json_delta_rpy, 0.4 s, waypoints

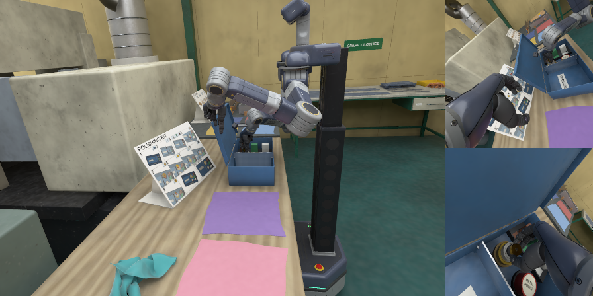R 325 10 88, 0 0 -100, 46 -89 0, 23, tips 16 27 124, 24 66 126, 6 63 125, -10 43 56, -22 42 51. L 381 413 337, 6 -16 -98, -34 92 -18, 55, tips 15 -12 124, 24 -82 125, 6 -82 125, -10 -40 66, -21 -40 60. Base. Camera 193 1343 603, 18 -92 -35, -98 -17 -8

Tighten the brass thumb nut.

{"right": {"position": {"x": 1.8, "y": 3.2, "z": -0.6}, "rotation": {"roll": -0.2, "pitch": 0.2, "yaw": 1.6}, "grip": 0.42, "thumb": {"thumb_x": -1.1, "thumb_y": -10.2, "thumb_z": -0.3}, "index": {"index_x": -1.2, "index_y": 12.2, "index_z": -1.3}, "middle": {"middle_x": -0.1, "middle_y": 15.1, "middle_z": -1.2}, "ring": {"ring_x": 0.0, "ring_y": -1.0, "ring_z": 2.0}, "little": {"little_x": 0.0, "little_y": -1.0, "little_z": 1.0}}, "left": {"position": {"x": 0.1, "y": 0.3, "z": -0.2}, "rotation": {"roll": 0.0, "pitch": 0.1, "yaw": 0.0}, "thumb": {"thumb_x": 0.0, "thumb_y": 0.6, "thumb_z": 0.1}, "index": {"index_x": 0.0, "index_y": -0.2, "index_z": 0.0}, "middle": {"middle_x": 0.0, "middle_y": 0.6, "middle_z": 0.3}, "ring": {"ring_x": -0.1, "ring_y": -0.1, "ring_z": 0.1}, "little": {"little_x": 0.4, "little_y": 0.1, "little_z": 0.0}}, "base": {"forward": -0.2, "left": 0.0, "turn_left": 0.0}}
